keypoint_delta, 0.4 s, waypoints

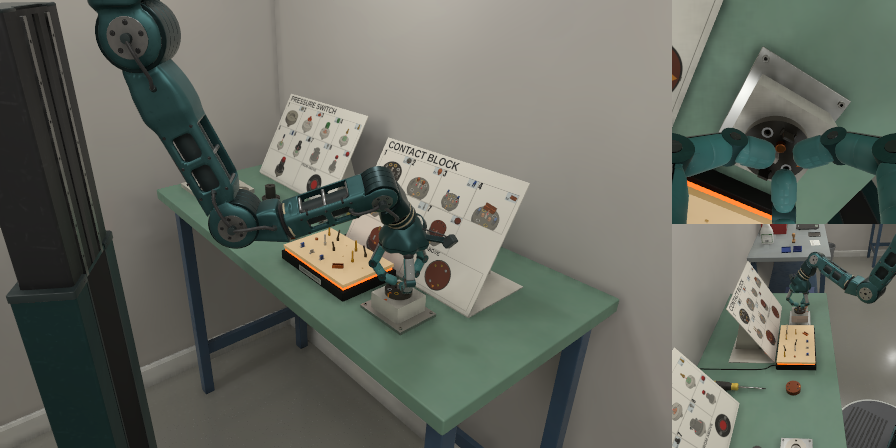R 129 579 913, 0 100 0, -78 0 -62, 16, tips 0 -16 136, 14 8 136, -14 8 136. Base. Camera 650, 0 43 90, 100 1 0

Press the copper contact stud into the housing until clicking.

R491511490504500502497500496t500500500i500500500m500500500 B500500500
